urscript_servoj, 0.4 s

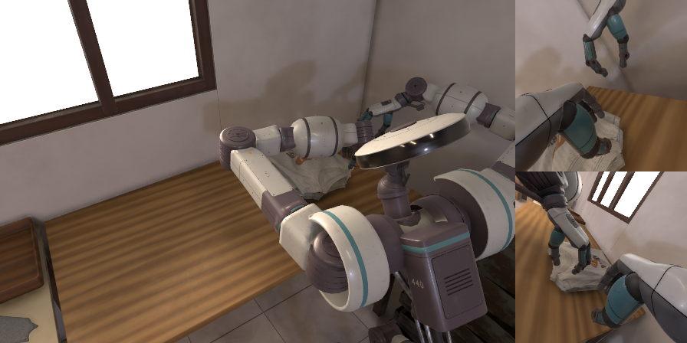R joints 137 74 -95 96 131 -60 -49, 727 -367 167, 6 22 -97, 43 87 23, 40, tips 21 28 153, 30 88 155, 6 88 154. L joints 134 13 -93 114 50 -81 83, 656 -221 117, 16 -1 -99, -92 37 -15, 46, tips 21 -25 153, 30 -91 155, 6 -91 154. Torso joints 282. Base. Camera -379 565 962, 76 -28 -58, -37 -93 -3
servoj([2.3843, 1.2921, -1.6551, 1.6836, 2.2893, -1.0510, -0.8595]) # right
rq_move(169) # right
set_thumb([0.021, 0.028, 0.153]) # right
set_index([0.030, 0.088, 0.155]) # right
set_middle([0.006, 0.088, 0.154]) # right
servoj([2.3311, 0.2231, -1.6246, 1.9888, 0.8781, -1.4222, 1.4551]) # left
rq_move(156) # left
set_thumb([0.021, -0.025, 0.153]) # left
set_index([0.030, -0.091, 0.155]) # left
set_middle([0.006, -0.091, 0.154]) # left
set_torso([0.282])
set_base([0.000, 0.000, 0.0000])

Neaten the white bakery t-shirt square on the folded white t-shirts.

servoj([2.3828, 1.2925, -1.6559, 1.6837, 2.2893, -1.0502, -0.8606]) # right
set_thumb([0.021, 0.027, 0.154]) # right
set_middle([0.006, 0.089, 0.154]) # right
servoj([2.3272, 0.2825, -1.6083, 1.9592, 0.9768, -1.2203, 1.1824]) # left
set_torso([0.283])
set_base([0.000, 0.000, 0.0002])
